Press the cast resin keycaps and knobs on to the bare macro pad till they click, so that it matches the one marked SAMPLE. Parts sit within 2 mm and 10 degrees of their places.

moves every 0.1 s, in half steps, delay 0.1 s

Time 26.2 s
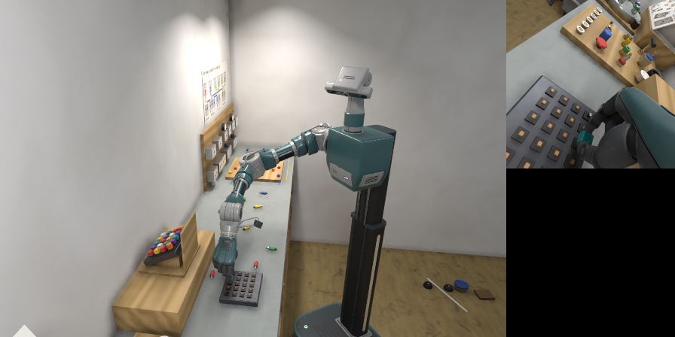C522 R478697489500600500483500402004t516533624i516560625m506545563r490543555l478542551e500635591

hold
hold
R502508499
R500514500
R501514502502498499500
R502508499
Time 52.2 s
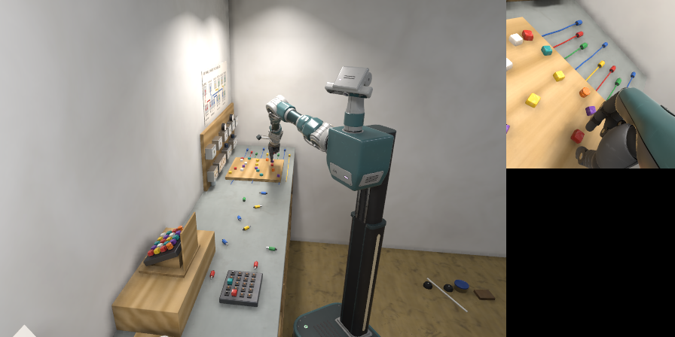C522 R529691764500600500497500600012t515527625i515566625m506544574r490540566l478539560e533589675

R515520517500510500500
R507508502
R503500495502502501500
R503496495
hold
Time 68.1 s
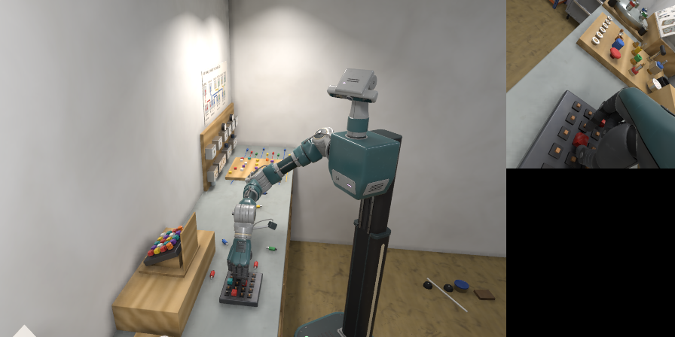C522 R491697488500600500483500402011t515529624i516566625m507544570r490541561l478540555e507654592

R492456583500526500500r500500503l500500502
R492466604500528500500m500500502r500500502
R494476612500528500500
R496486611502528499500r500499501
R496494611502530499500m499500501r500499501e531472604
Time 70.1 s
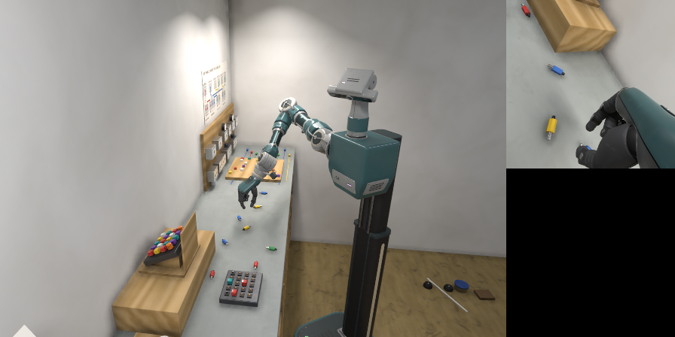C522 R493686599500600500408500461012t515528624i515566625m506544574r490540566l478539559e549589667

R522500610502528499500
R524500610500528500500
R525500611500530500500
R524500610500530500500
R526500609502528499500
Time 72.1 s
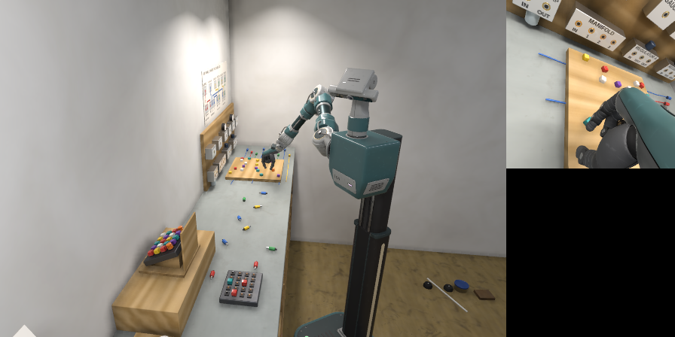C522 R523686716499600499420500560012t515528624i515566625m506544574r490540566l478539559e585576667

R535516604501530498500
R530524593502526499500
R523532575502522499500
R516532550502518499500
R507526525502512499500
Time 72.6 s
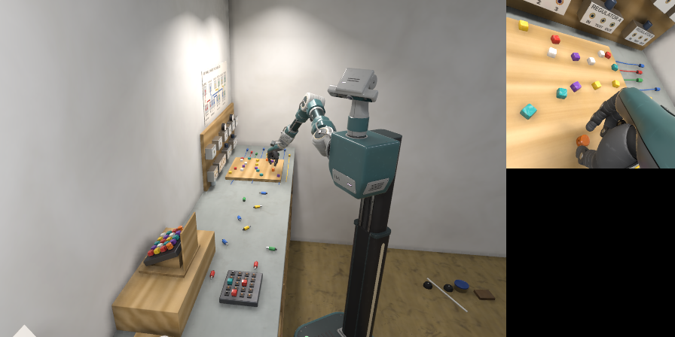C522 R532692742500600499437500578012t515528624i515566625m506544574r490540566l478539559e574586671

R502516506
R499506498502502499500
hold
hold
hold
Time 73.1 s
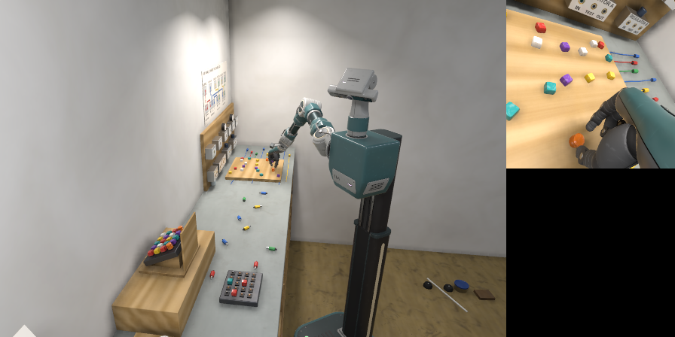C522 R533696746500600500441500581012t515528624i515566625m506544574r490540566l478539559e572590672

hold
hold
R498498492
hold
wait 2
R500508500t500497500i500503500
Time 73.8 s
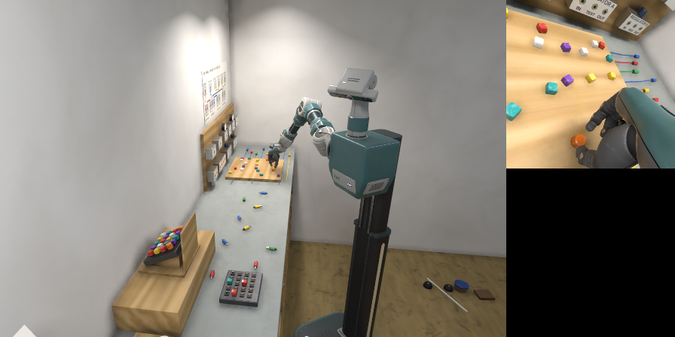C522 R532696745500600500441500581012t515528624i515566625m506544574r490540566l478539559e572590672

R496518501
R494522500t500497500i500502500
R497520497
R501512496
R501506496
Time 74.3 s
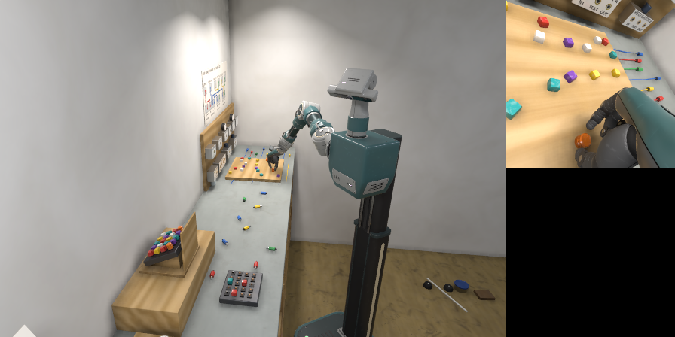C522 R532700746500600500441500581016t515525624i515569625m506544574r490540566l478539559e571594673

hold
R499500496
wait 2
Rt500503500i500498500
Rt500505500i500496500
Ri500496500
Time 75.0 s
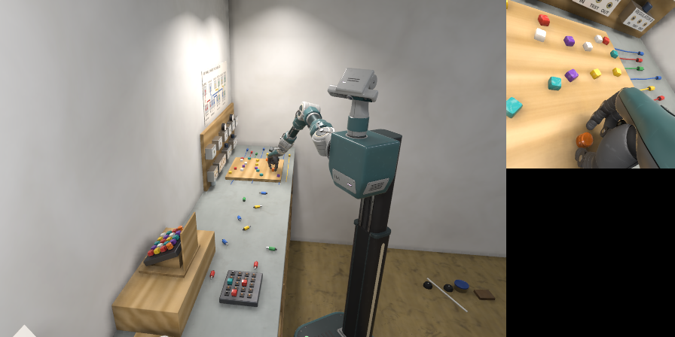C522 R532701746500600500441500581015t515526624i515568625m506544574r490540566l478539559e571596673

Rt500504500i500495500
Rt500504500i500495500
Ri500495500
Rt500504500
Rt501504499i501494498r500500499
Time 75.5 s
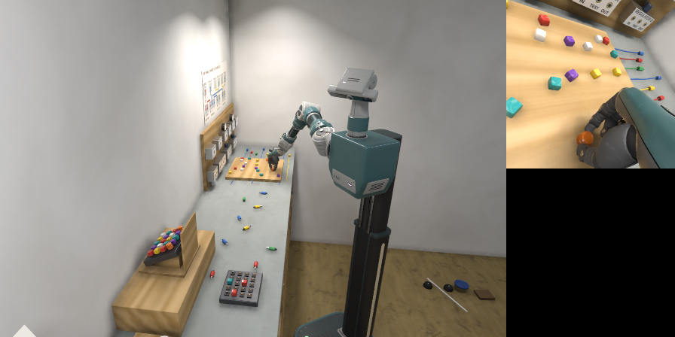C522 R532701746500600500441500581007t515531624i515562626m506544574r490540566l478539559e571595673

Rt501511497i502488496m500500497r500500497l501500498
Rt502516494i503483493
Rt501516494i502485494m500500497r500500497l501501497
R501490496t501517494i502484494m500500497r500500497
R501482496m500500497r500500497l501500498
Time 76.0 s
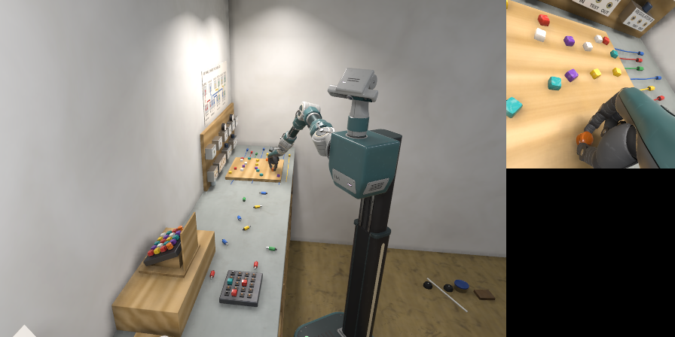C522 R532701746500600500441500581005t515532624i516560625m506544571r490540563l479540557e571596673

R501472496m500500497r500500497l500500498
R501466496
R501474496m500500497r500501497l500500498
hold
Rm500500497r500501498l500501498
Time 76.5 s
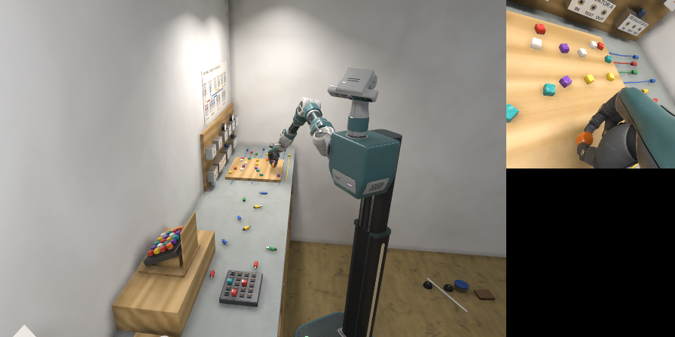C522 R532695746500600500441500581005t515532624i516560625m506545567r490541559l479540553e571590672

hold
R498496494m500500497r499501498
R496484485500496500500
R491470469500490500500r499501499l500501499
R483462440500482500500
R471462411500476500500
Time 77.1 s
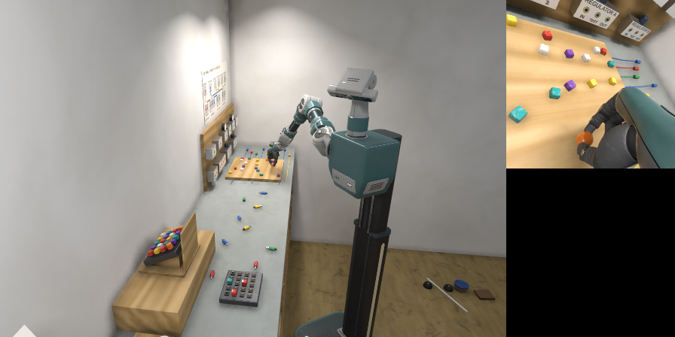C522 R531691742500600500438500578005t515532624i516560625m506545563r490542556l478542551e573587671

R464470394500472500500
R463482390500472500500
R463492388498472501500
R463496388498472501500
R465498387498472501500
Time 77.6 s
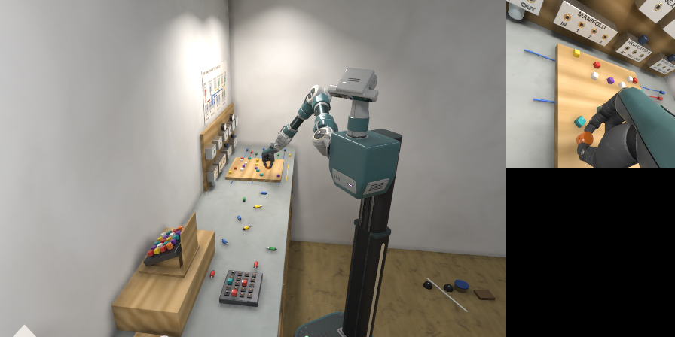C522 R522686715500600501420500561005t515532624i516560625m506545563r489542556l478542551e582575667

R465498387500472500500
R466498385500472500500e499496498
R466498387498472501500e491496498
R468500386498472501500e485498500
R468500386498472501500
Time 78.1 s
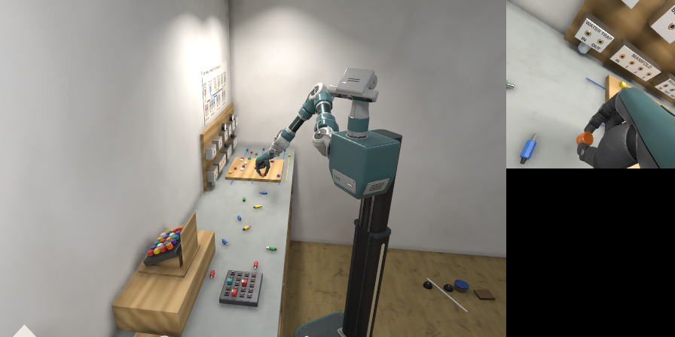C522 R513686686500600501408500539005t515532624i516560625m506545563r489542556l478542551e585573666

R468500386500472500500
R470498386500472500500
R472500385498472501500
R472500385498472501500
R473500387500472500500
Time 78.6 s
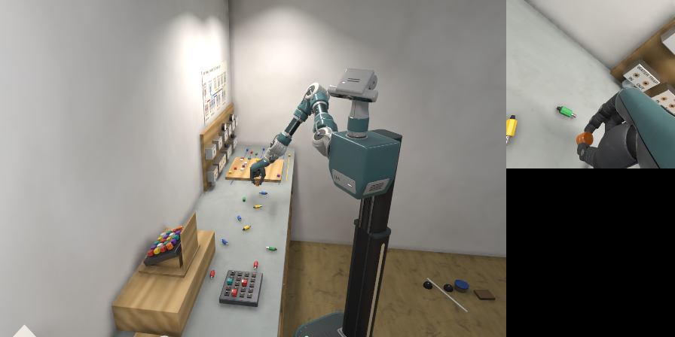C522 R505686657500600500401500514005t515532624i516560625m506545563r489542556l478542551e579573667

R473498387500472500500
R475498387500472500500
R474500385498472501500
R476500384498474501500
R477500386500474500500
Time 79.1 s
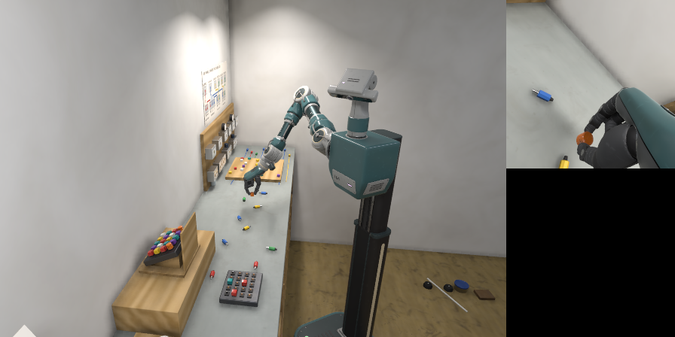C522 R497686627500600500401500489005t515532624i516560625m506545563r489542556l478542551e566577667

R479498387501472502500
R479498386499472502500
R481498385498472501500
R481500385500472500500
R481500385500472500500
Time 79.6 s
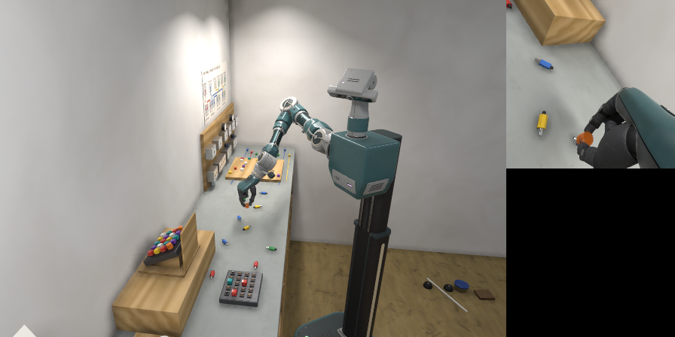C522 R491686597500600500406500465005t515532624i516560625m506545563r489542556l478542551e549590667

R481498385501472502500
R482498384501472502500
R482498384501472502500
R484498384498472501500
R484498384498472501500
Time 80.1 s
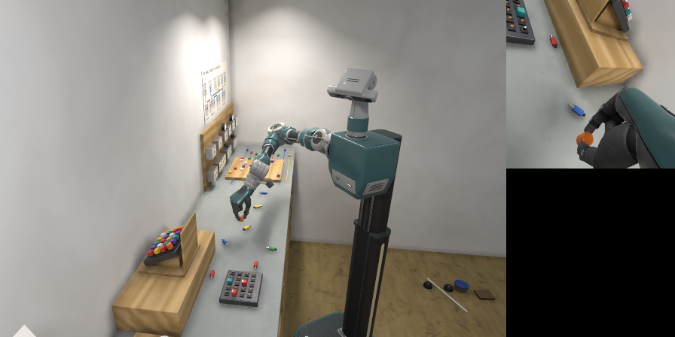C522 R486686567500600501418500442005t515532624i516560625m506545563r489542556l478542551e533620660

R487498385501472502500
R489498385501474502500
R489498385500474500500
R489500385500472500500
R489498385499472502500
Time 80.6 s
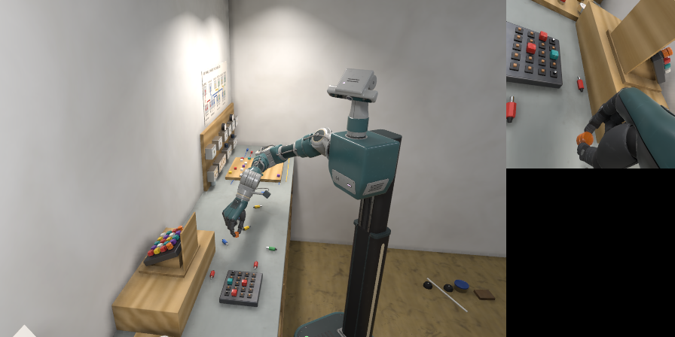C522 R482686537500600500435501424005t515532624i516560625m506545563r489542556l478542551e518643638

R491498384499472502500
R493498386500472500500
R493500386500472500500
R493502386499474502500
R493506386499474502500
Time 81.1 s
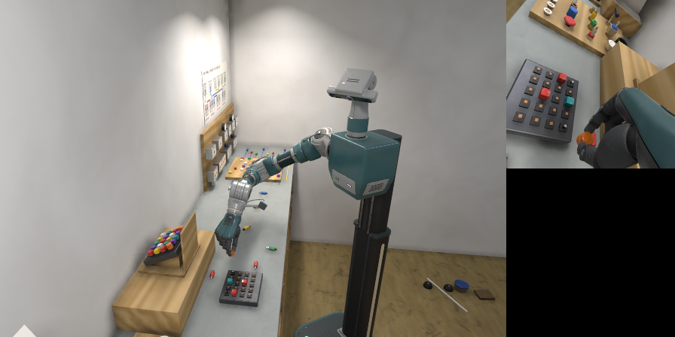C522 R478687507500600501457501410005t515532624i516560625m506545563r489542556l478542551e507650611

R493512386498472501500
R494522390500472500500
R497530407500476500500
R499534430499482502500
R499530461499488502500
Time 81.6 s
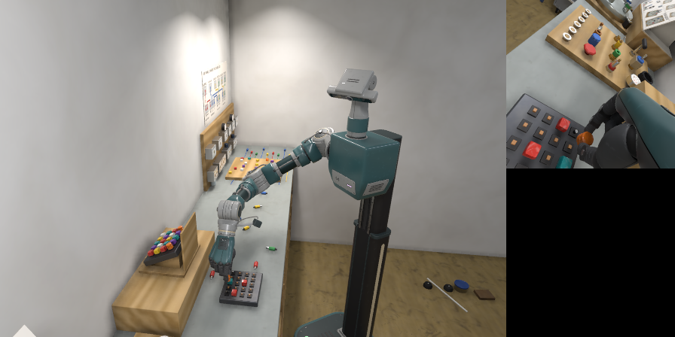C522 R476692480501600501479501402005t515532624i516560625m506545563r489542556l478542551e504650583

R501522483498492501500
R501512496
hold
hold
hold
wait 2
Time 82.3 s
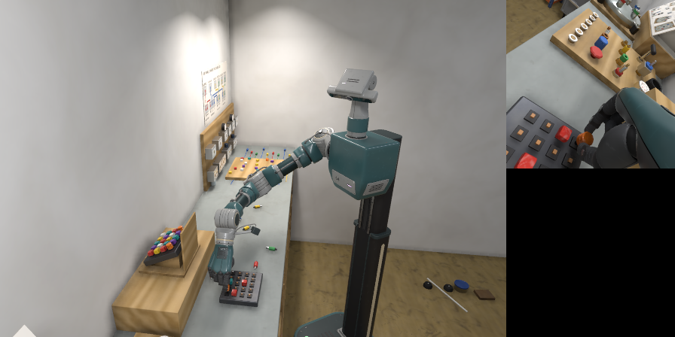C522 R476696476500600500484500401005t515532624i516560625m506545563r489542556l478542551e505651577

R505500503
hold
R504500501
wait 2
R504502499
R501504498
R501506498
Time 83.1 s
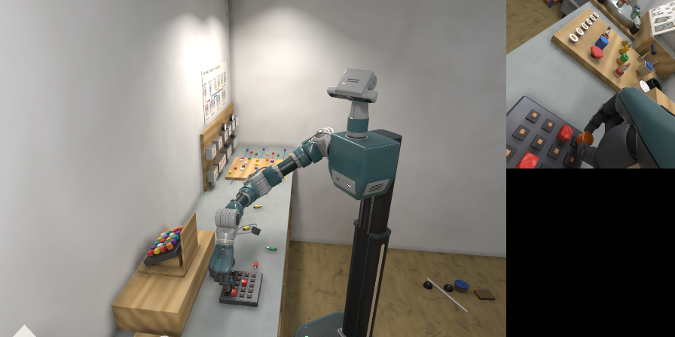C522 R476697476500600500484500401005t515532624i516560625m506545563r489542556l478542551e505651578

R501506498
R504508499
R504508499
R504508499
R502510499
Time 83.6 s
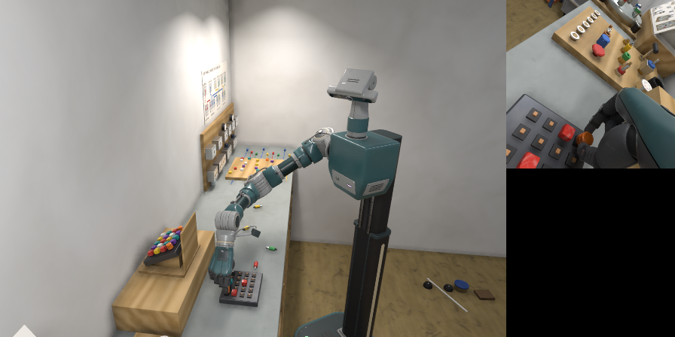C522 R476699476500600500484500401005t515532624i516560625m506545563r489542556l478542551e506652577

R502512499
R502510499
R504506499
R504506499
R504500499502500499500
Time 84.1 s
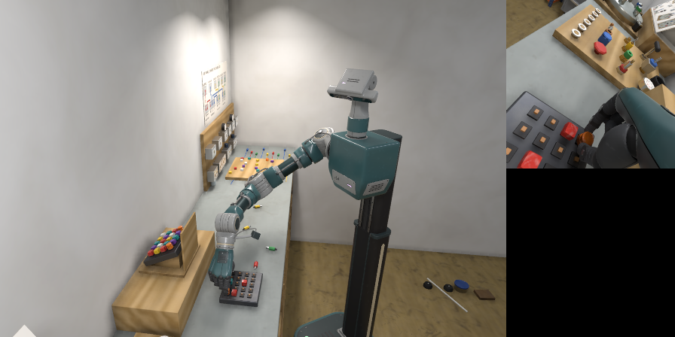C522 R476701476500600500483500401005t515532624i516560625m506545563r489542556l478542551e506653577

R504496499
R504494499
hold
Rt503518494i503485495r500501500
hold
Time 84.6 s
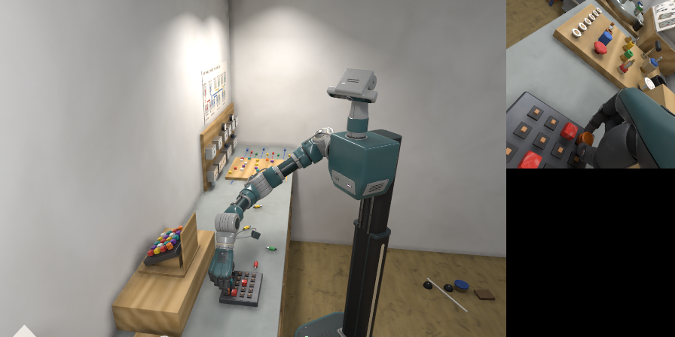C522 R476700476500600500483501401005t515532624i516560625m506545563r490543556l478542551e506653577

Rt502513496i502488496
R504496499t500504499i500496499
Rt499499500i499500500r500499500
Rt500499500i500501500
Rt500498500i500501500
Ri500502500
hold
Rt500499500
Ri500501500m500499504r500499503l501498502
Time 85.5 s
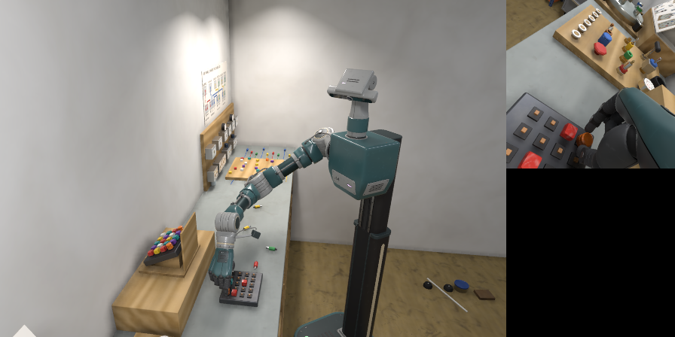C522 R476700476500600500484500401010t514529624i516563626m506545563r490542556l478542551e506653577

Ri500501500r500499504l501498503
R502498499i500502500m500499508r500497505l501498506
R502490499r500499506
R503476503501502502500t501499500m500500505
R503462518501508502500m500501503r500501503l500500502e488484524
